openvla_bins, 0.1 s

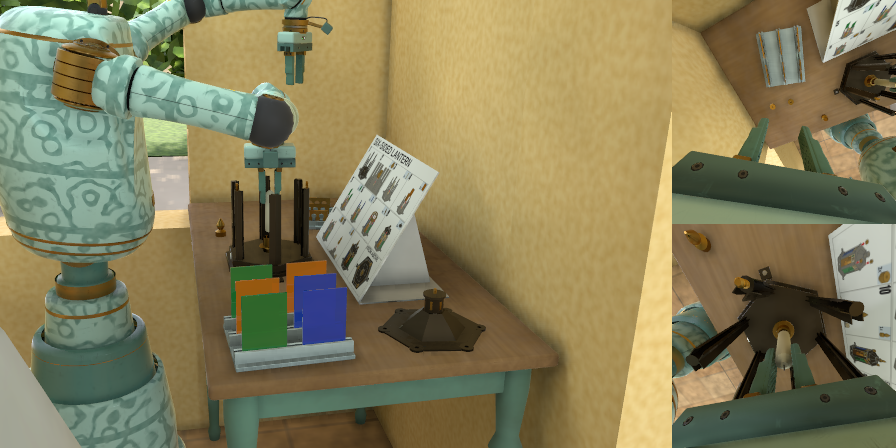R -148 -60 1562, -2 96 30, 99 -2 14, 20. L -108 -379 1825, -3 96 29, -40 25 -88, 43. Base. Camera 1336, 2 -96 -29

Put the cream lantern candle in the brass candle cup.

128 130 128 128 128 128 0 128 128 128 128 128 128 99 128 128 128
